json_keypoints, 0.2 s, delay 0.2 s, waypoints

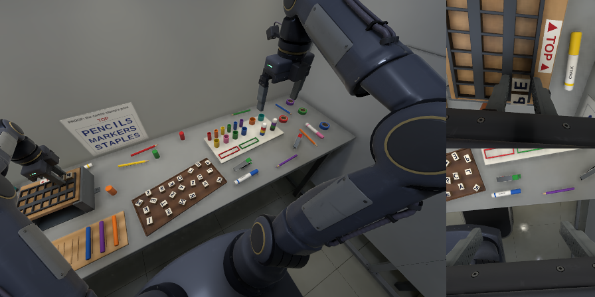R 336 -364 377, 0 0 -100, 0 -100 0, 110. L 600 354 108, 0 0 -100, 100 1 0, 31. Base. Camera 41 -36 648, 58 -30 -76, -46 -89 0
{"right": {"points": [336.3, -364.5, 496.9, 336.2, -299.3, 377.0, 336.0, -429.3, 376.8]}, "left": {"points": [599.7, 353.5, 228.4, 625.4, 353.8, 108.4, 574.6, 353.4, 108.3]}, "base": [0.0, 0.0, 0.000]}

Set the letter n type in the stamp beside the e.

{"right": {"points": [335.9, -365.0, 496.8, 336.0, -299.8, 376.9, 335.7, -429.8, 376.7]}, "left": {"points": [599.6, 354.2, 238.4, 625.4, 353.8, 118.5, 574.6, 353.4, 118.3]}, "base": [0.0, -0.2, 0.000]}
